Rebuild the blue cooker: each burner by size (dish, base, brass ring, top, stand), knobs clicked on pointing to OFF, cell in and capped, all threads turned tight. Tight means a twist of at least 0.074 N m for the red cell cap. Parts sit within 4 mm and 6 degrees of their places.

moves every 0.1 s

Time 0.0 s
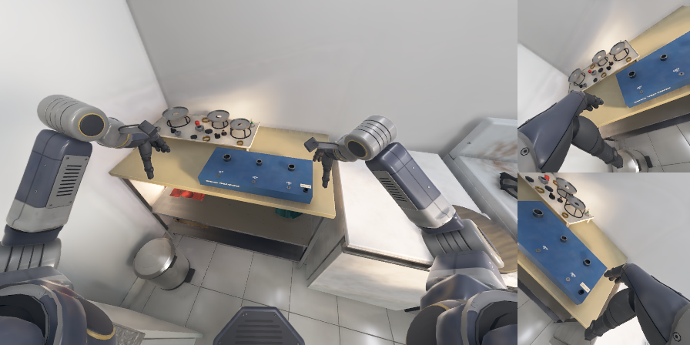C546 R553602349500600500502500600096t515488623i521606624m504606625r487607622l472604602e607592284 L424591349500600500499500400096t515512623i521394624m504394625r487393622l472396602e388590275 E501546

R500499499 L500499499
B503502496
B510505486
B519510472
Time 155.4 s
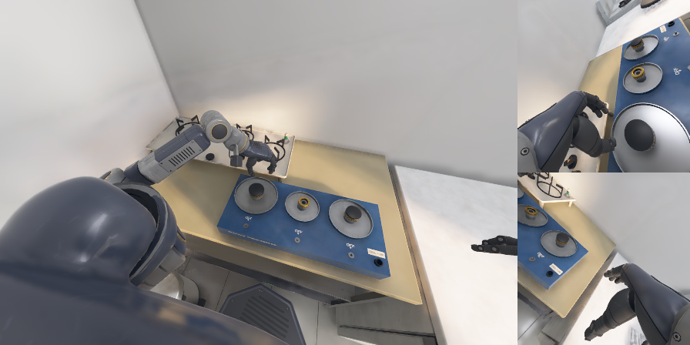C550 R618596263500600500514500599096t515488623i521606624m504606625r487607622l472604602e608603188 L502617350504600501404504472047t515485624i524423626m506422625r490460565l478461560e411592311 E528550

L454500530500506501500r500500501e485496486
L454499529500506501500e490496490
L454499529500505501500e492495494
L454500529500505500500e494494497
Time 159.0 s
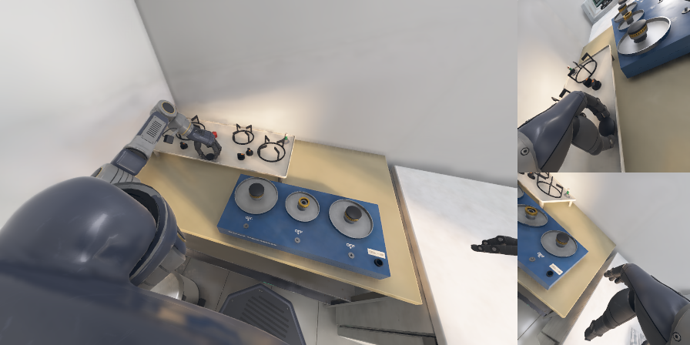C550 R618596263500600500514500599096t515488623i521606624m504606625r487607622l472604602e608603188 L449634386503600501400503493034t515480625i524432626m506430625r490460566l478461560e410589312 E528550

L500499499t502479495i499509497m499508497
L500493499r500500497
L501484498i498510497m500509497r500500497l501500497e496491501
L504472496m500509497
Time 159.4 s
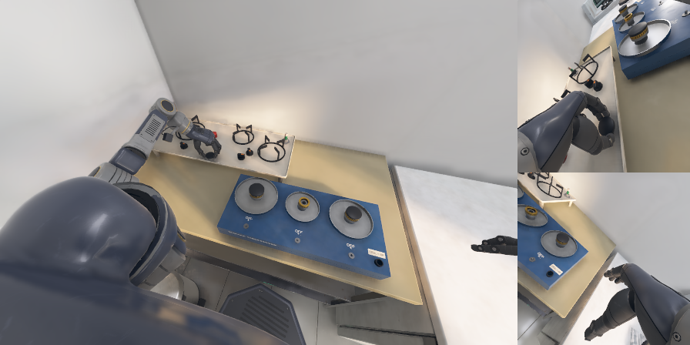C550 R618596263500600500514500599096t515488623i521606624m504606625r487607622l472604602e608603187 L449631385503600500400503493031t515477624i524432625m506431625r490460562l479461556e409587312 E528550

L510464492500499500500r500500497
L522467484500498500500r500500497l500500498
L533476477500498500500e493499492
L540487472500498500500
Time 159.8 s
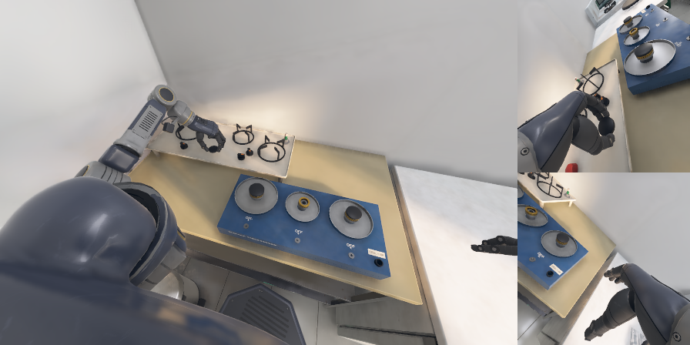C550 R618596263500600500514500599096t515488623i521606624m504606625r487607622l472604602e608603188 L456618381503600501400503491031t515477624i523432625m506431625r491460559l479461554e406585310 E528550

L542495471500498499500r499499498l500499498
L542499471500498499500e501510495
L542499471500498500500e501507497
L542499471500498500500t501481496r500499499l500499499e504507500
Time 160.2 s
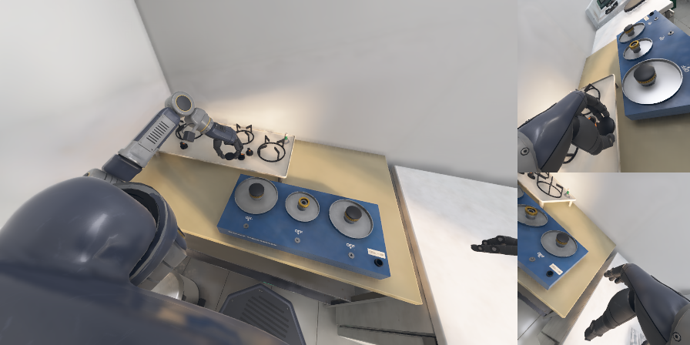C550 R618596263500600500514500599096t515488623i521606624m504606625r487607622l472604602e608603188 L476616367503600501401503488031t515477624i523432625m506431625r490459557l479460552e405589307 E528550

L542499471499497499500e506506503
L542499471e507504506
L542499470500498500500t501481495i499510498r500498499l500499500e509503509
L542499470500498500500e511502512
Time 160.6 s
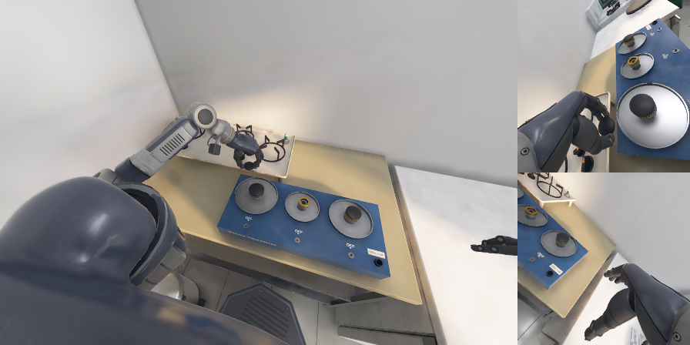C550 R618597263500600500514500599096t515488623i521606624m504606625r487607622l472604602e608603188 L495616354503600501401503484031t515477624i524432625m506431625r490458556l478459551e409591310 E528550

L542499471500497499500e514501515
L542499471500497499500e517500518
L542499471500498500500
L542499471500498500500
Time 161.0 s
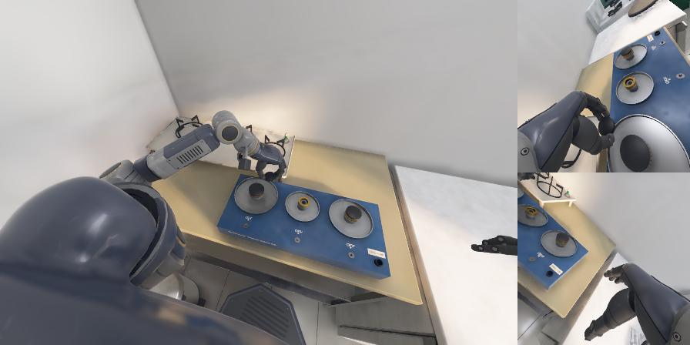C550 R618596263500600500514500599096t515488623i521606624m504606625r487607622l472604602e608603188 L514616342503600501402503481031t514477624i524432625m506431625r490457556l478458551e416590318 E528550

L542499472500497499500
L540499472e533497522
L538500473500498500500e535495522
L532502477501498500500
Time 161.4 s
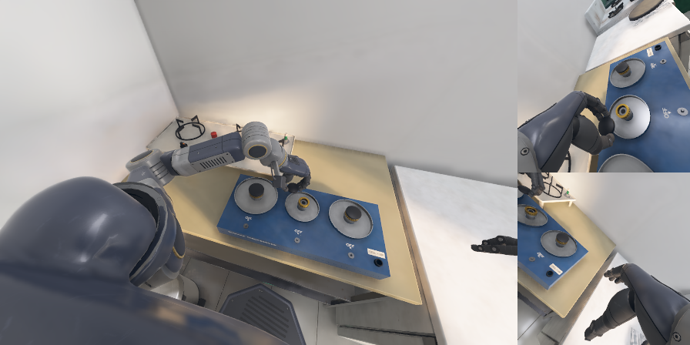C550 R618597263500600500514500599096t515488623i521606624m504606625r487607622l472604602e607603188 L532616330503600501403503478031t514477624i524432625m506431625r490457556l478458551e431589328 E528550

L525503482
L515504488500499499500
L507504493
L502503497
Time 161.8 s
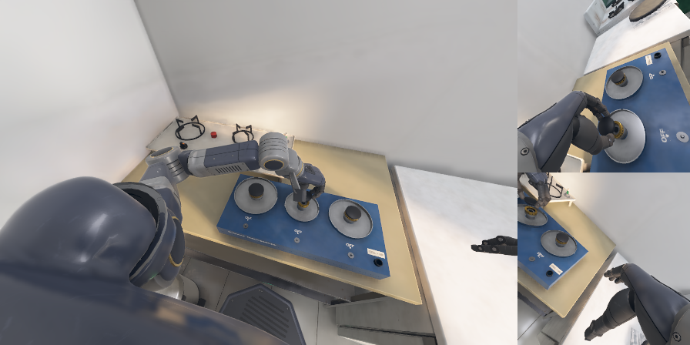C550 R618597263500600500514500599096t515488623i521606624m504606625r487607622l472604602e607603188 L540618324503600501403504476031t514477624i524432625m506431625r490457556l478458551e439590331 E528550

hold
hold
hold
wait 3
L498500500
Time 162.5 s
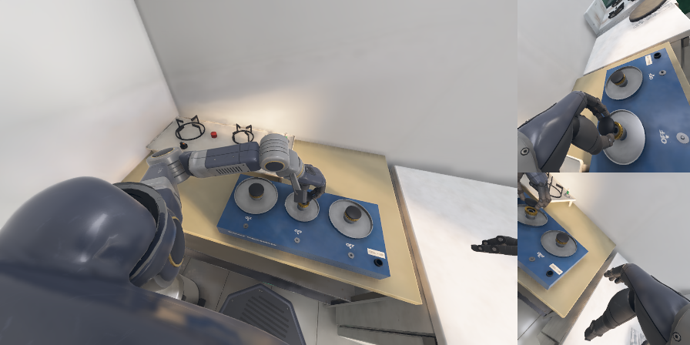C550 R618597263500600500514500599096t515488623i521606624m504606625r487607622l472604602e607603188 L540618324504600501403504476031t514477624i524432625m506431625r490457556l478458551e439591331 E528550

hold
hold
hold
L499502499
L498505499
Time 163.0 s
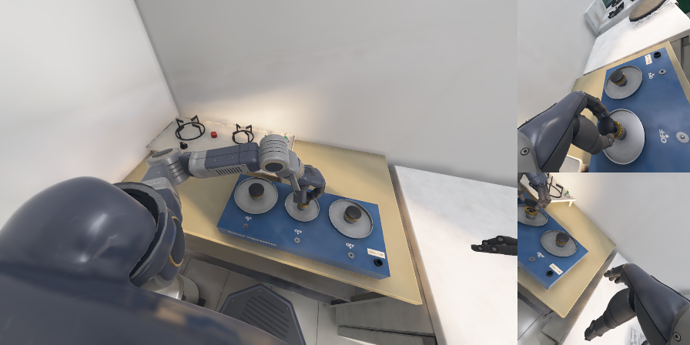C550 R618597263500600500514500599096t515488623i521606624m504606625r487607622l472604602e607603188 L540619324504600501403504476031t514477624i524432625m506431625r490457556l478458551e439591330 E528550

L498509499
L499512499
L499512499
L499509500
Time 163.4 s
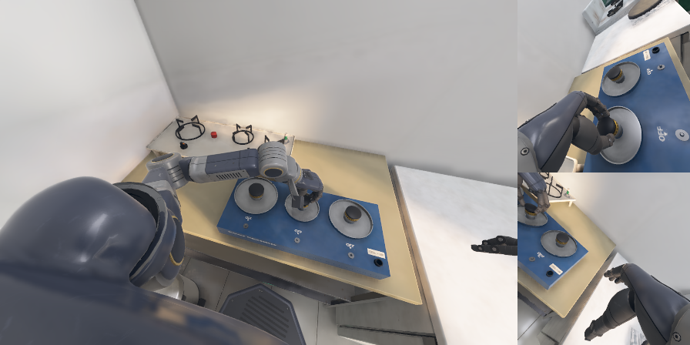C550 R618597263500600500514500599096t515488623i521606624m504606625r487607622l472604602e607603188 L540624324504600501403504476031t514477624i524432625m506431625r490457556l478458551e438594329 E528550

L499507500
L499504500e499499500
L499502500
hold
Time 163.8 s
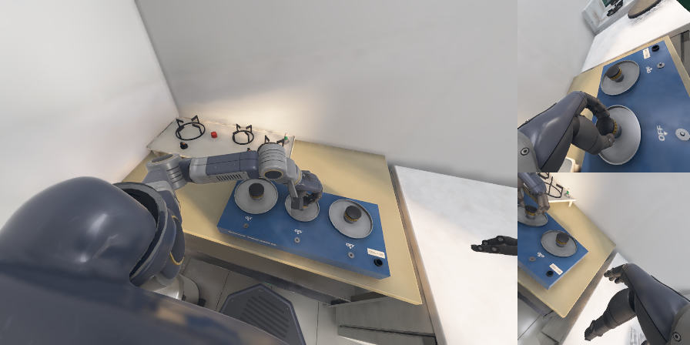C550 R618597263500600500514500599096t515488623i521606624m504606625r487607622l472604602e607603188 L540626324504600501403504476031t514477624i524432625m506431625r490457556l478458551e437594328 E528550

Lt503481495i498511497
hold
Lt502486497i499508498m500507498
L498501499t500495499i500503499m500502499
L498500499t500501500i500499500m500499500
Lt500502500i500498500m500498500
L499499500t500503500i500497500m500497500
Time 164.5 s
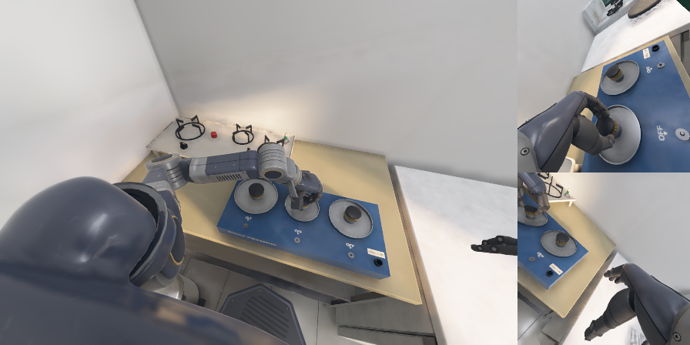C550 R618597263500600500514500599096t515488623i521606624m504606625r487607622l472604602e607603188 L540626324504600501403504476034t514479624i524431625m506429625r490457556l478458551e437594328 E528550

Lt500504500i500496500m500496500
L499497499t500504500i500493500m500495500r500502504l501502502
L499490499t500502500r500501503l501503503
L499484499t501500500i500497500r500502507l500502505
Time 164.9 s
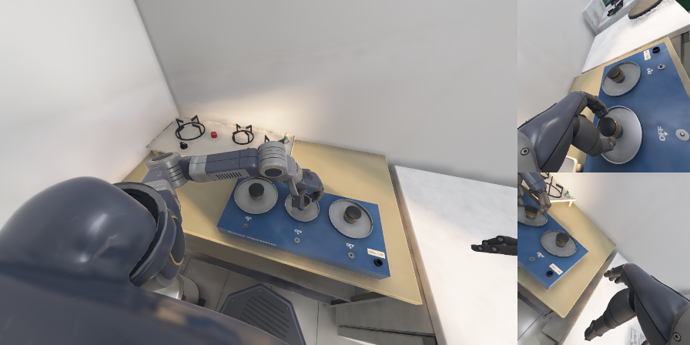C550 R618597263500600500514500599096t515488623i521606624m504606625r487607622l472604602e607603188 L540623324504600501403504476044t514483624i524424625m506424625r490458559l479461553e438593329 E528550

L499484499r500500504l500501503
L499486499r500500504l500500502
L499491499r500500502l501500502
L499497499r500500502
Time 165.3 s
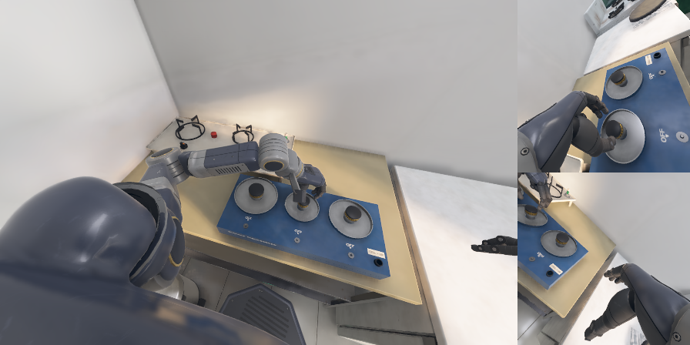C550 R618597263500600500514500599096t515488623i521606624m504606625r487607622l472604602e607603188 L540618324504600501403504476044t515483624i524424625m506423625r490459564l479461557e439591331 E528550

Lr500500502
Ll500500502
Lr500501501
Lt500503501i499496501m500505498
Lt500512502i497486502m499520488
Lt500522500i495478500m499528472
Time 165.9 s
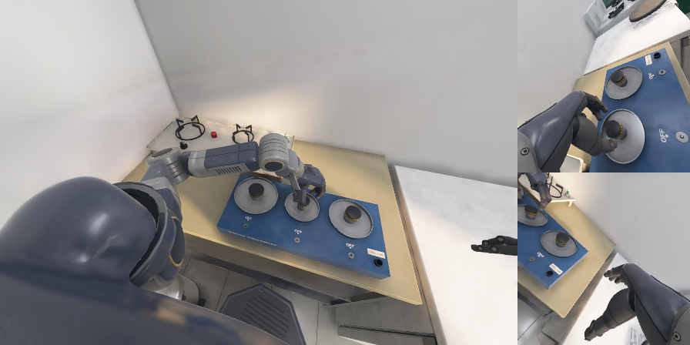C550 R618597263500600500514500599096t515488623i521606624m504606625r487607622l472604602e607603188 L540618324504600501403504476050t515490626i522414627m505437618r490460566l479461559e439591331 E528550

Lt500525498i494476497m500526458
Lt500518497i494484496m501513464r500500501
Lt500510498m501505481
Li498498499m501502493
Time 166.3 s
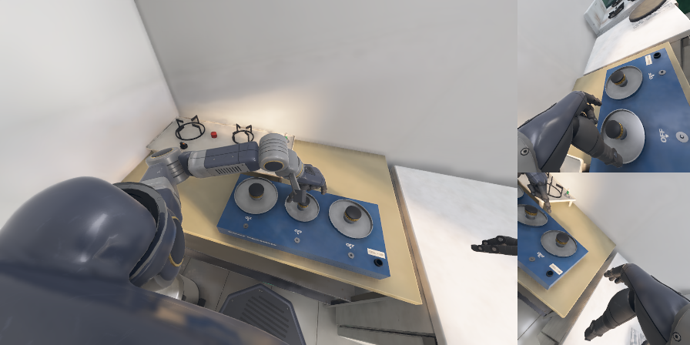C550 R618597263500600500514500599096t515488623i521606624m504606625r487607622l472604602e607603188 L540618324504600501403504476071t515511623i516395624m506456578r490460566l479461559e439591331 E528550

Lm500500496
hold
L499498500t500495501i499512502
L498492501t500488501i499519502
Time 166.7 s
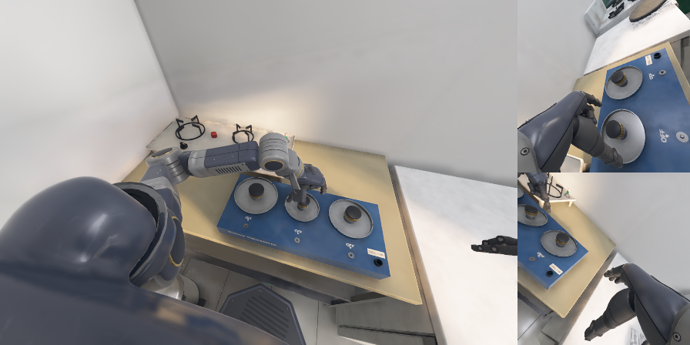C550 R618597263500600500514500599096t515488623i521606624m504606625r487607622l472604602e607603188 L540618324504600501403504476070t515511623i515397624m506456574r490460566l479461559e439590331 E528550

L496486505500499500500t500487501i500517501
L490484517500498499500t500487500i500512500
L482486531500497499500t500487500i500511500e481493496
L477492540500496498500t500487500i500506500e476496492
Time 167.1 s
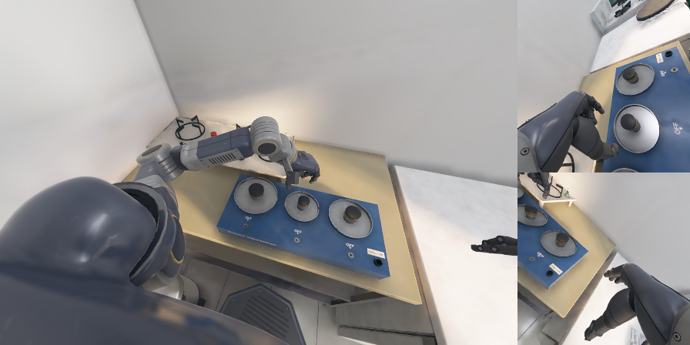C550 R618597263500600500514500599096t515488623i521606624m504606625r487607622l472604602e607603188 L535612334505600501404505473040t515493624i515419625m506456574r490460566l479461559e434588331 E528550

L475498544501496497500t500494500i500505500e476502488
L475501545501496497500t500496500e480504488
L475502545501496498500t500497500e484504489
L475502545501496498500e488502491
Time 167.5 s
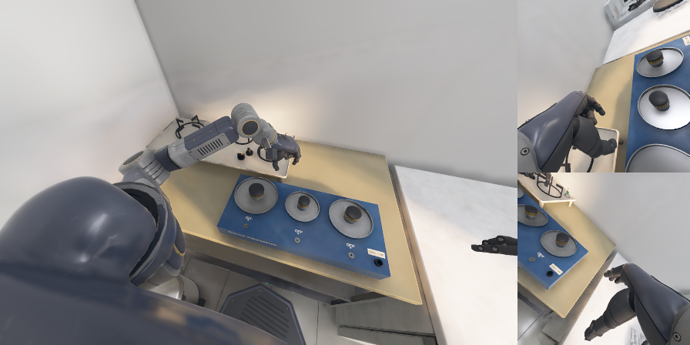C550 R618596263500600500514500599096t515488623i521606624m504606625r487607622l472604602e608603188 L526612352508600503406508468033t515487624i515422625m506456574r490460566l479461559e425589325 E528550

L475501545501496498500i500505500r500500499e490502493
L475501544501496498500t500492499i501511499m500500498r500500497l500500498e494501496
L475502544501496498500t500496500i500503500m500501500r500500499l501500500e496500498
L476502544502496498500t500501500i500496500m500500501r500500501l500500501e498499499
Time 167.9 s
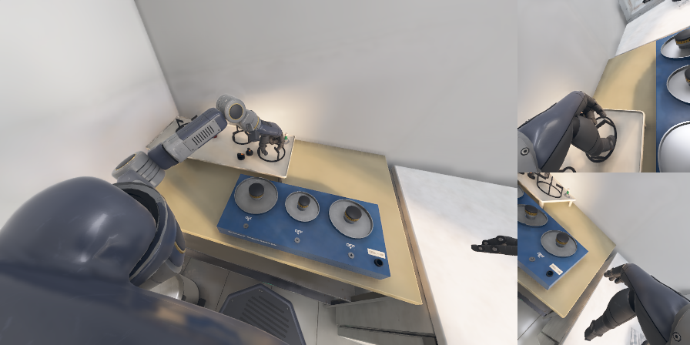C550 R618596263500600500514500599096t515488623i521606624m504606625r487607622l472604602e608603188 L514613375511599504408512462024t515481624i515428625m506457573r490460565l479461558e422589323 E528550

L478502541502496498500t500503500
L481503534501497498500t500503500l500500501
L485504526501498499500
L491505515501498499500
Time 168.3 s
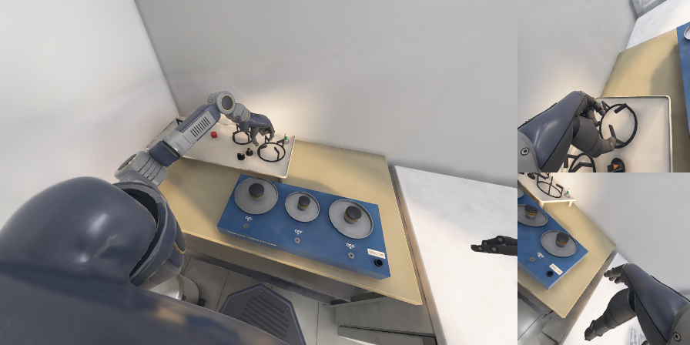C550 R618597263500600500514500599096t515488623i521606624m504606625r487607622l472604602e607603187 L507615389514599506410515458030t515484624i515422625m506456574r490460566l479461560e423589324 E528550

L495505507
L497503502
L499500500
hold
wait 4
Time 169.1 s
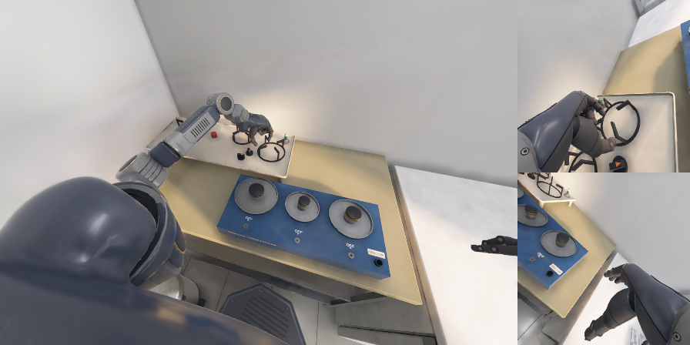C550 R618597263500600500514500599096t515488623i521606624m504606625r487607622l472604602e607603188 L506616390514599507411516457030t515484624i515422625m506456574r490460566l479461560e423590323 E528550

hold
L500499499
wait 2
L500500499
L500505499
L500510499
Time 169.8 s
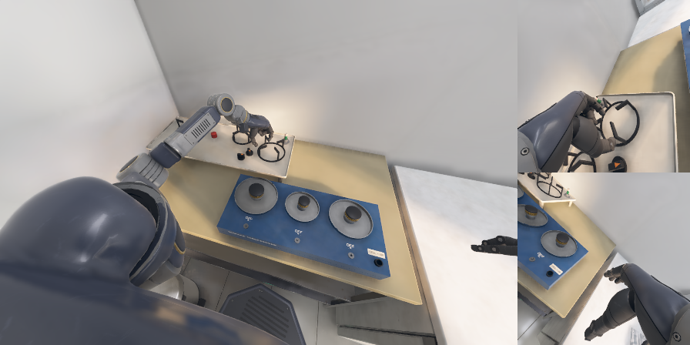C550 R618597263500600500514500599096t515488623i521606624m504606625r487607622l472604602e607603188 L506617390514599507411516457030t515484624i515422625m506456574r490460566l479461560e424591323 E528550

L499515499
L499517499t500495500i500504500e500506497
L499513499i500505500
L500508498t500495500
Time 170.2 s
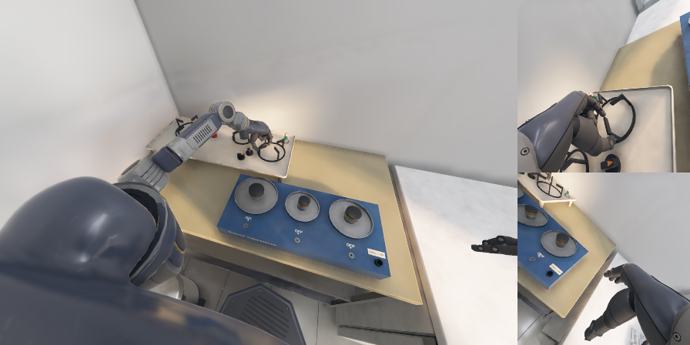C550 R618596263500600500514500599096t515488623i521606624m504606625r487607622l472604602e608603188 L506624390514599507411516457024t515480624i515426625m506456574r490460566l479461560e424593322 E528550

L500504498t500496500i500505500
L500501499i500505500
Lt500501500i500501500
Lt501494499i501507499m500500499r500500499l500500499
Lt501486497i501513497m500500497r500500497l501500497
L499500499t502481496i502518496
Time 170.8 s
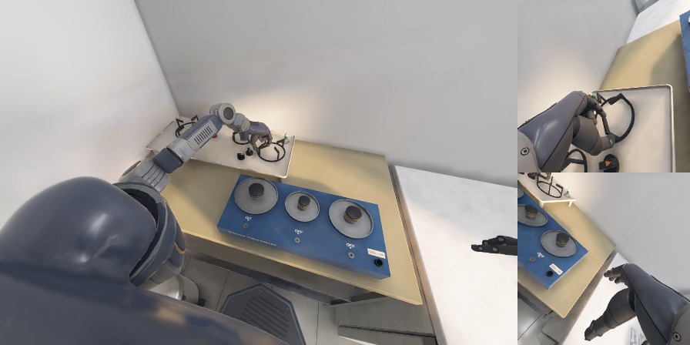C550 R618596263500600500514500599096t515488623i521606624m504606625r487607622l472604602e608603188 L506625390514599507411515457021t515478624i515428625m506456573r490460565l479461559e424594322 E528550

Lm500500497r500500497
Lt501482496i502518495m500500497r500500497l501500497
Lm500500497
Lm500500497r500500497
L499497499t502482496m500500497r500500497l500500498
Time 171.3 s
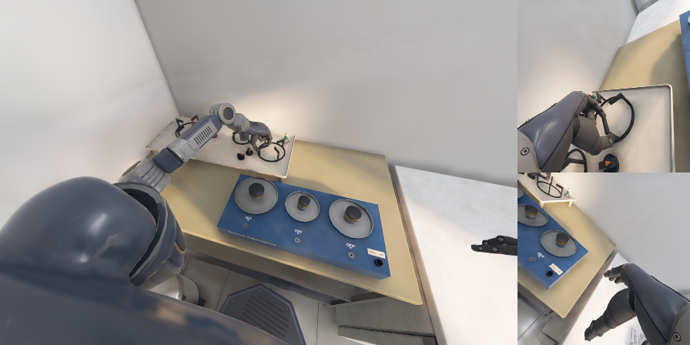C550 R618596263500600500514500599096t515488623i521606624m504606625r487607622l472604602e608603188 L506625390514599507411515457020t515477624i515429625m506456568r491460561l480461555e424594322 E528550

L499493499
L500484499m500500497r499499497l500499498
L501473497
L507467490501499499500m500500497l500499499
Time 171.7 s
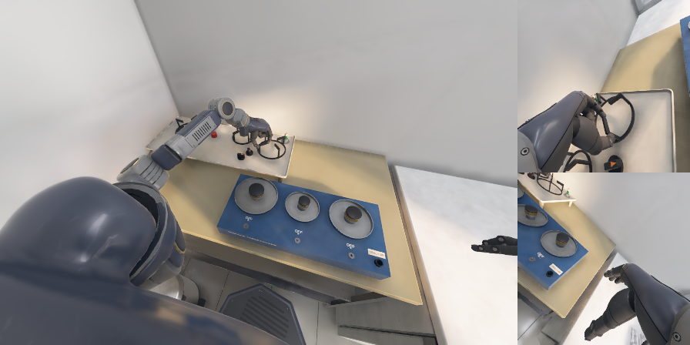C550 R618596263500600500514500599096t515488623i521606624m504606625r487607622l472604602e608603187 L506618389514599507411515457020t515478624i515429625m506456565r490459558l479460552e424591323 E528550

L514465479501499498500e496487504
L521472469m500499498r500499499l500499499e496491502
L527484461501499497500e499499500
L530493458501499497500e502506498
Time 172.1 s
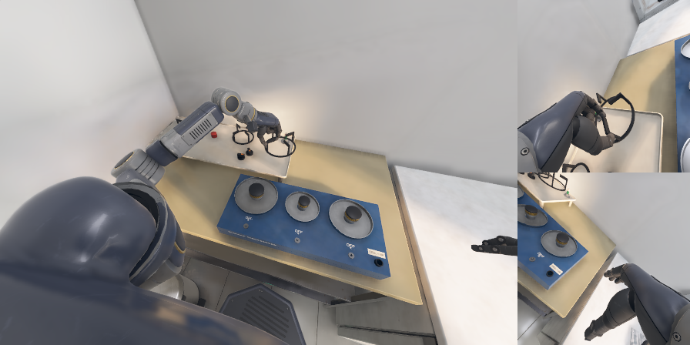C550 R618596263500600500514500599096t515488623i521606624m504606625r487607622l472604602e608603188 L515607377516598508412518456021t515478624i515429625m506455563r490458557l478459551e422588324 E528550

L530498457501499497500t501481496r500499499l500499499e505508499
L530500457502500497500e507508500
L530499457502500496500e510508502
L530499457501499496500e514508504
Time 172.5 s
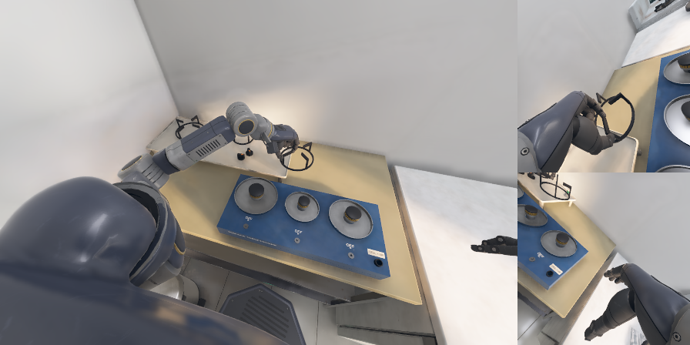C550 R618597263500600500514500599096t515488623i521606624m504606625r487607622l472604602e607603188 L529607359521597511413523456021t515478624i515429625m506455562r490458556l478458551e425591324 E528550

L529499457501499497500
L529499458501499497500
L530499458501499497500
L530500457502499497500
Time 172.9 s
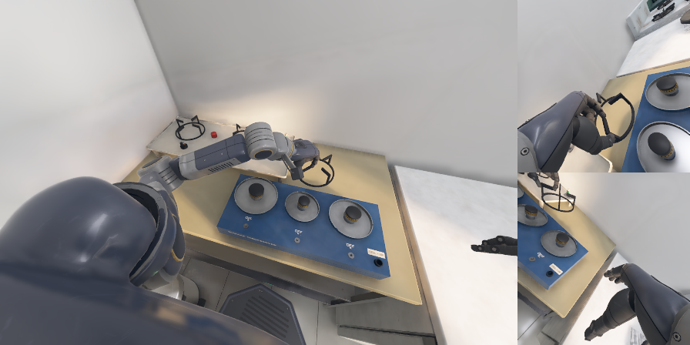C550 R618597263500600500514500599096t515488623i521606624m504606625r487607622l472604602e607603188 L541607343524596512415527455021t515478624i515429625m506455562r490458556l478458550e435595327 E528550

L529499457502499497500e535506509
L529499457501500497500e538504508
L529499458502500497500e543505505
L528502459502499497500e544507501
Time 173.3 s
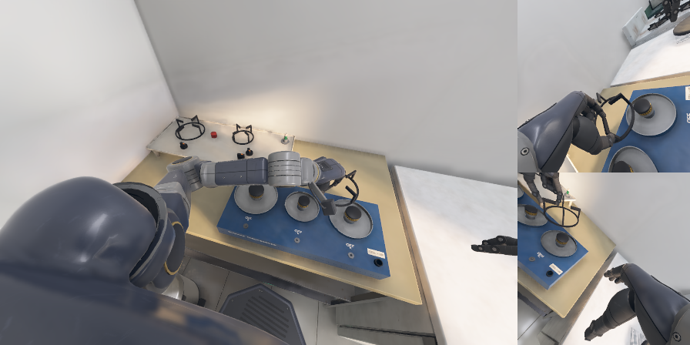C550 R618597263500600500514500599096t515488623i521606624m504606625r487607622l472604602e607603188 L556607322528595515417532455021t515478624i515429625m506455562r490458556l478458550e452598330 E528550

L527507460501499497500e542508497
L522514467501499497500e532510494
L514520478
L507520488501500499500
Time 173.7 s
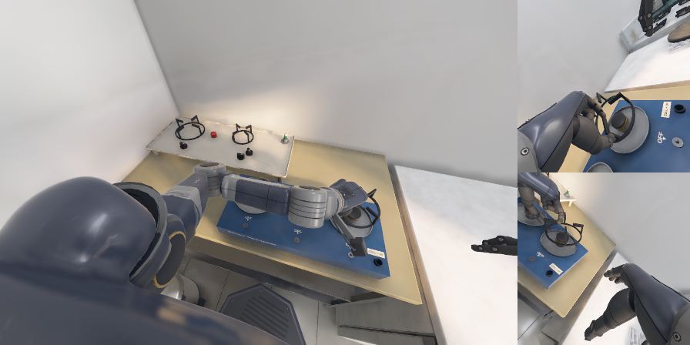C550 R618596263500600500514500599096t515488623i521606624m504606625r487607622l472604602e607603188 L566613308531594517418535454021t515478624i515429625m506455562r490458556l478458550e466602328 E528550

L501514495
L498508499
L498503500500500499500
hold
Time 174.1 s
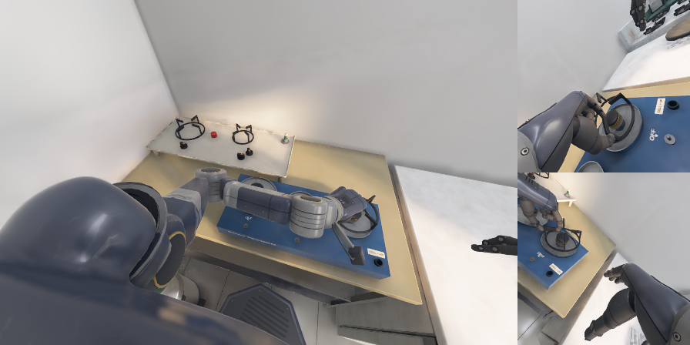C550 R618596263500600500514500599096t515488623i521606624m504606625r487607622l472604602e607603188 L567618307531593517418536454021t515478624i515429625m506455562r490458556l478458550e465605325 E528550

hold
hold
hold
hold
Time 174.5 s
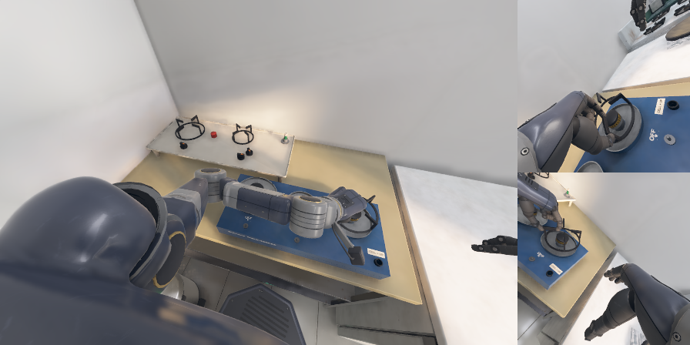C550 R618596263500600500514500599096t515488623i521606624m504606625r487607622l472604602e607603188 L567618307531593517418536454021t515478624i515429625m506455562r490458556l478458550e465605325 E528550

hold
L498499500
hold
hold
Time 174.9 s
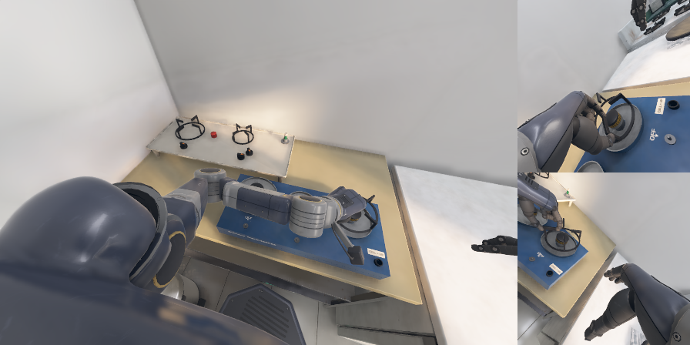C550 R618596263500600500514500599096t515488623i521606624m504606625r487607622l472604602e607603188 L567618307531593517419536454021t515478624i515429625m506455562r490458556l478458550e465605325 E528550

L498501499500500500500
L498504499500501501500
L498507499
L498509499
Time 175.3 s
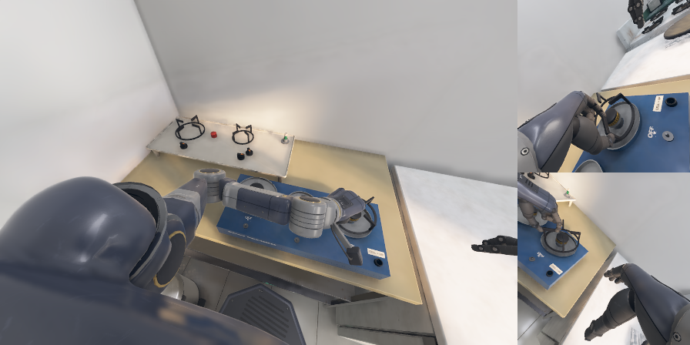C550 R618596263500600500514500599096t515488623i521606624m504606625r487607622l472604602e607603188 L567620307530594517418535455021t515478624i515429625m506455562r490458556l478458550e464606325 E528550

L498508499
L497506499499500500500
L497502499499500502500
L498500500498500504500
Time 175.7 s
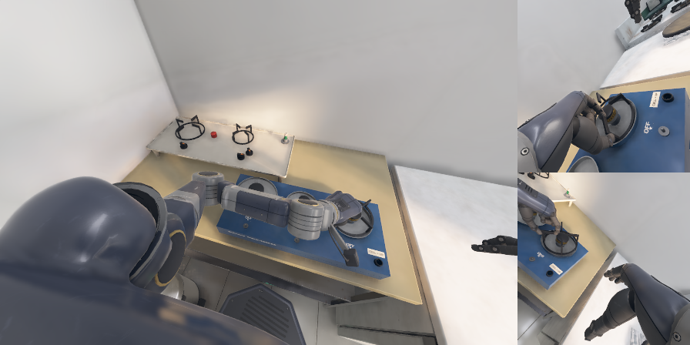C550 R618596263500600500514500599096t515488623i521606624m504606625r487607622l472604602e607603188 L566623307529594516417533455021t515478624i515429625m506455562r490458556l478458550e463607324 E528550

L501500501496500507500e513488508
L504499502494500510500
L505499503494500510500
L504499502496500508500
